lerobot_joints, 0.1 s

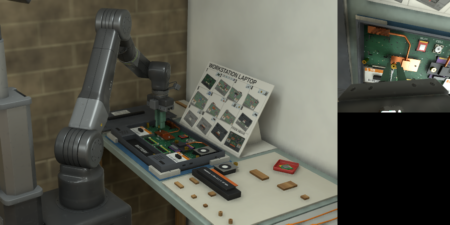R joints -34 46 75 0 59 -154, 561 254 58, 0 0 -100, 13 -99 0, 14. Torso joints 480. Base. Camera -621 -1327 827, 58 74 -34, 79 -61 1
{"j1.pos": -33.5, "j2.pos": 46.0, "j3.pos": 75.3, "j4.pos": 0.0, "j5.pos": 58.7, "j6.pos": -154.2, "grip.pos": 13, "t1.pos": 479.8, "forward.pos": 0.0, "left.pos": 0.0, "turn_left.pos": 0.0}

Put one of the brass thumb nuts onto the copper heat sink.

{"j1.pos": -33.5, "j2.pos": 47.0, "j3.pos": 76.0, "j4.pos": 0.0, "j5.pos": 57.0, "j6.pos": -154.2, "grip.pos": 0, "t1.pos": 479.9, "forward.pos": 0.1, "left.pos": 0.1, "turn_left.pos": 0.0}
